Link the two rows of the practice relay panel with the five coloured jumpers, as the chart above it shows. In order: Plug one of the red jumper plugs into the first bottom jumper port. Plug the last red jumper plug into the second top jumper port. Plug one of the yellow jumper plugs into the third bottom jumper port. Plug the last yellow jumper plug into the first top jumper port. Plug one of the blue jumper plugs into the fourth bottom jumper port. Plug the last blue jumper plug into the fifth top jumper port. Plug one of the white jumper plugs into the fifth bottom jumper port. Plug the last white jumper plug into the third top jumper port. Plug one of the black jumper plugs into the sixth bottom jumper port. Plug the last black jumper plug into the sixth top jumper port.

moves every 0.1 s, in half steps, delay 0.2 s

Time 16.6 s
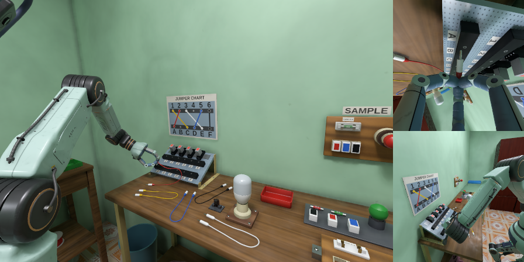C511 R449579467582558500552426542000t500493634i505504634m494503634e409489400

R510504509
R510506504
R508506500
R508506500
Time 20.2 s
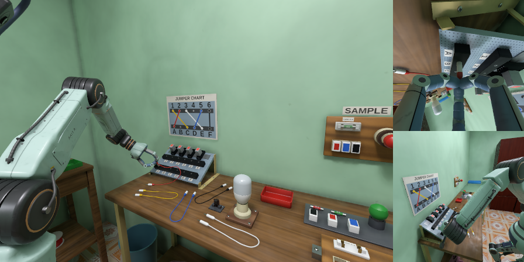C511 R446582473577563506556429543000t500494632i505506632m495504633e409491401

R501494499m526485471
Rt500519483i476484474m525486473
Rt500516487i480486480m521488479
Rt500514488i482487482m519489482
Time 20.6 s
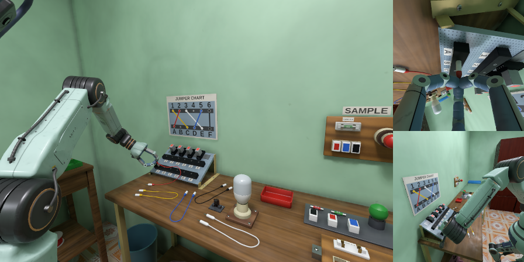C511 R446581473577563505556429543000t500494633i505505633m495503633e409490400

Rt500516486i479486479m521488478
Rt500518484i477485476m523487475
Rt500515487i481487480m520489480
Rt500505493i492494490m508495490
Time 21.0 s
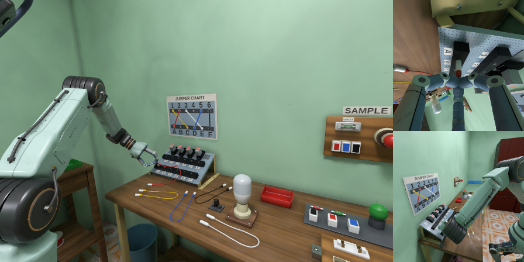C511 R446581473577563505556429543000t500493633i505505633m495503634e409490400

Rt500495498i504500498m496502498
Rt500493499i508503499m493504499
R499498499t500493500i509503500m492505500
Ri506503501m495504501
Rt500499501i502501501m498502501
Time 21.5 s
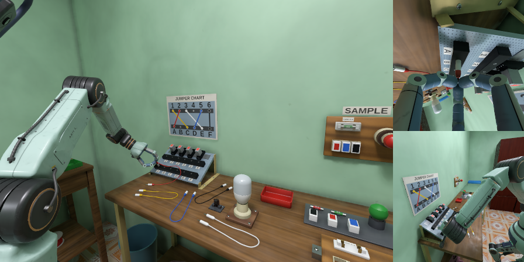C511 R446581473577563505556429543009t500487632i511506632m489506632e409490400

Rt500498500i502502501m498502500
R497498500t500498500m498501500
R493494499
R486492495
R474490490
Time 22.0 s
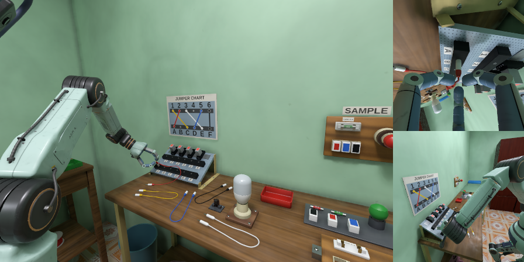C511 R445580473577563505556429543017t500484633i514508633m486508632e409490400

R460486485
R448482480
R453484468499500507500
R470488459499502516500
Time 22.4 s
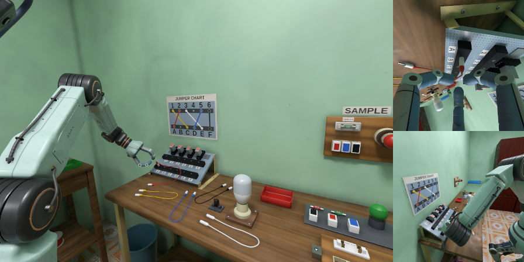C511 R438578470577563505555429543018t500483633i515509633m485509632e405487398

R496498451498502528500
R520508451498502538500
R536516452498502544500
R542520454498502550500
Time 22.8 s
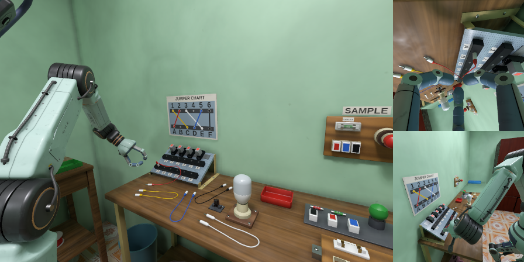C511 R434577461567574504566438543018t500483633i515509633m485509632e409477388

R543524458498502552500
R544526464498502550500
R544532467498502547500
R543540471496502545500
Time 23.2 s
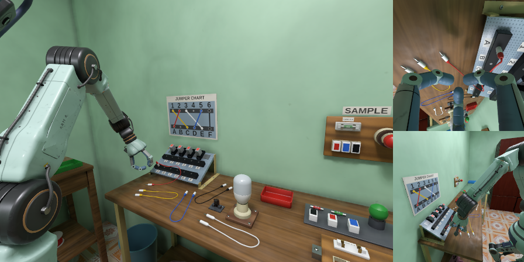C511 R441582451535594503585467542018t500483633i515509633m485509632e420471379

R532538480498502538500
R518532489498502528500
R508520494499502516500
R501508499
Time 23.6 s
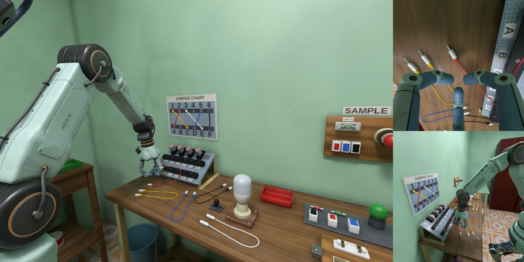C511 R448590445505600501591495541018t500483633i515509633m485509632e429474380

R500502500
hold
R500500500500498500500
R497512506500490500500
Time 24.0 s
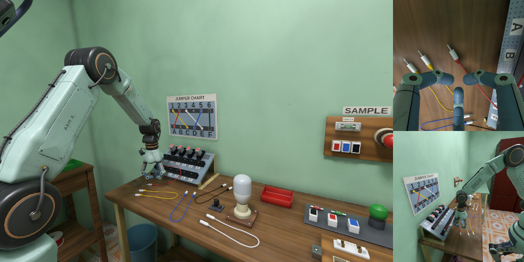C511 R449592445500600501592499540018t500483633i515509633m485509632e430474380

R495528512500480500500
R496536513500474500500
R498540509500472500500
R497536503500480500500
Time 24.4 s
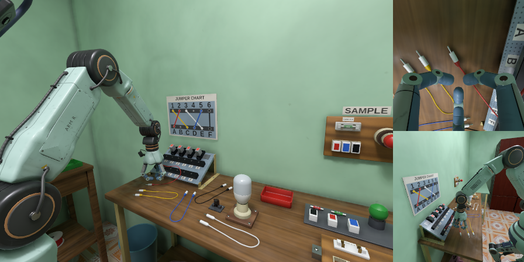C511 R448596446500600501587500549018t500483633i515509633m485509632e430477384

R499528499t500503500i498498500m502499500
R500516500t500505500i496497500m504497500
R500508500t500505500i495497500
Rt500505500i495497500m504497500
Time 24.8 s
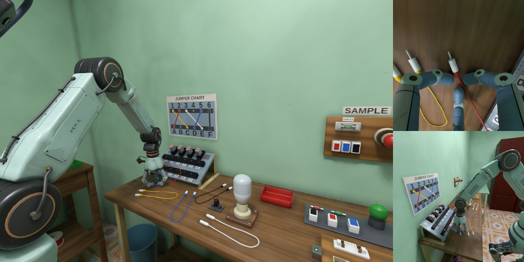C511 R448603447500600501581500559016t500484633i514508633m486508632e431480387

Rt500504500i495497500m504498500
Rt500504500i495497500m504498500
Rt500505500i495497499m505498500
Rt500505500i494497499m505497500
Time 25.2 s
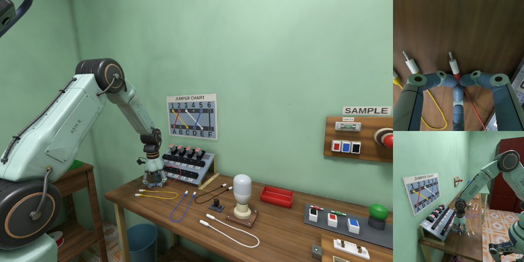C511 R448603447500600501581500559005t500490633i509505634m490505633e431480387

Rt500505499m505497499
Rt500501499i498499498m506497498
Rm507496498
Rt500508495i490494492m510494492
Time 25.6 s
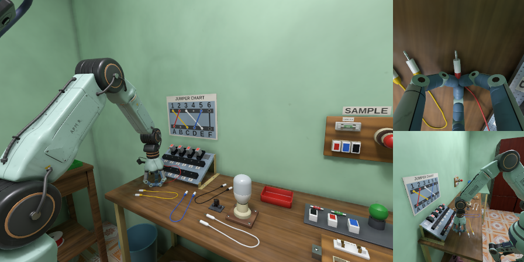C511 R448603447500600501581500559001t500492634i508505635m493504635e431480387

Rt500515488i480489482m518489482
Rt500519484i474487474m522487474
R500500500m521487476
R500494500t500514489i480490482m517489482
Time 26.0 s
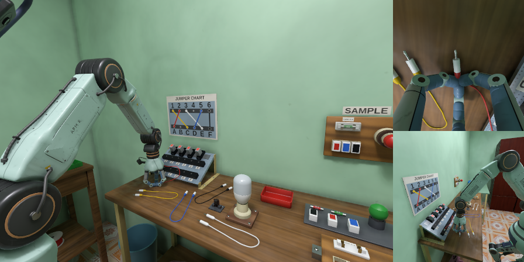C511 R448603447500600501581500559000t500494633i507503633m496504633e431480387

R501488501500504500500t500510493i485492488m513492488
R500482503503516503500m512492488
R502476504507530507500
R503472506510542509500
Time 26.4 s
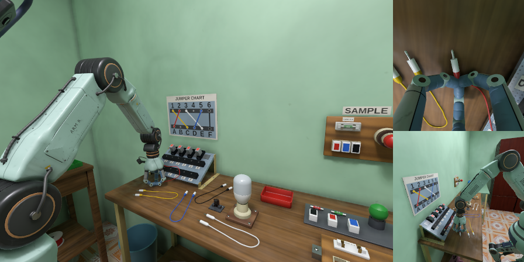C511 R448602447500600501582500557000t500494633i507503633m495503633e431479386

R502468510513552512500
R501468514513558515500
R502468515512560519500t500511492i484492486m514491487
R504468517512560522500t500513490i481490483m516490484
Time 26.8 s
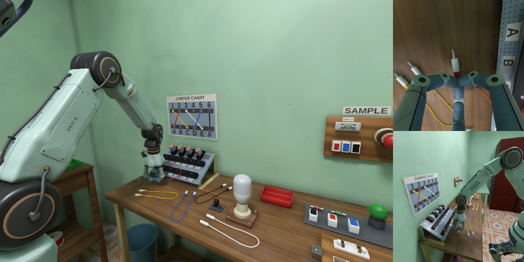C511 R448595450494599511597503526000t500494633i507503633m495503633e431475381

R504468520510558522500t500515488i479489480m519489481
R505470521508560524500t500517486i477488477m521487478
R504472522508560527500t500518484i475487474m523486474
R504472522507558528500t500520482i473485470m524485471
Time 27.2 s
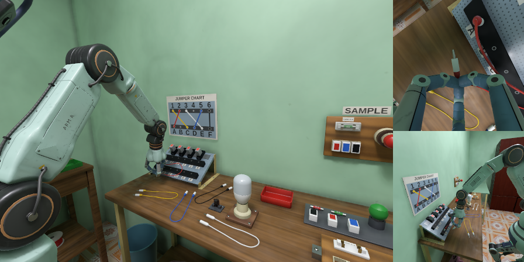C511 R448587455485596524595521475000t500495632i507503633m495504633e432473377

R504474522506556529500
R504474525506556532500
R504474528504556534500
R504476528503552535500
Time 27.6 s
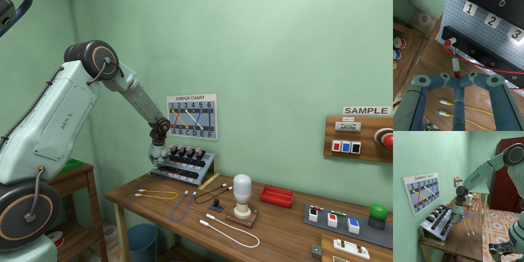C511 R449581460478590537568542439000t500495632i507503633m496504633e433472375

R504478528502552537500
R505480527500552538500
R504482528499550540500
R504482531499550543500
